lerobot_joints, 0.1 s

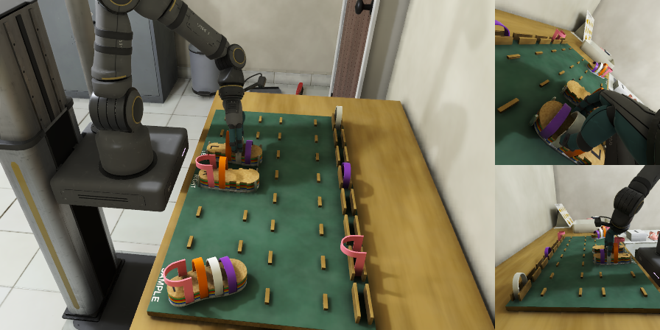R joints -88 7 -55 130 -32 66 143, 346 59 66, 13 -2 -99, 0 -100 2, 42, tips 13 13 104, 17 66 105, 4 68 105. Torso joints 460. Base. Camera 448 -790 650, -8 79 -61, 99 10 1
{"j1.pos": -87.6, "j2.pos": 7.2, "j3.pos": -55.4, "j4.pos": 129.7, "j5.pos": -32.4, "j6.pos": 66.1, "j7.pos": 142.9, "grip.pos": 52, "thumb_x.pos": 12.9, "thumb_y.pos": 12.8, "thumb_z.pos": 104.4, "index_x.pos": 17.4, "index_y.pos": 66.2, "index_z.pos": 105.1, "middle_x.pos": 3.7, "middle_y.pos": 67.7, "middle_z.pos": 105.0, "t1.pos": 460.4, "forward.pos": 0.0, "left.pos": 0.0, "turn_left.pos": 0.0}

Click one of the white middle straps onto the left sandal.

{"j1.pos": -86.5, "j2.pos": 10.4, "j3.pos": -54.8, "j4.pos": 130.1, "j5.pos": -30.4, "j6.pos": 63.0, "j7.pos": 142.4, "grip.pos": 33, "thumb_x.pos": 15.0, "thumb_y.pos": 43.5, "thumb_z.pos": 95.4, "index_x.pos": 16.9, "index_y.pos": 45.3, "index_z.pos": 100.2, "middle_x.pos": 4.1, "middle_y.pos": 54.7, "middle_z.pos": 102.0, "t1.pos": 459.9, "forward.pos": 0.0, "left.pos": -0.1, "turn_left.pos": 0.0}
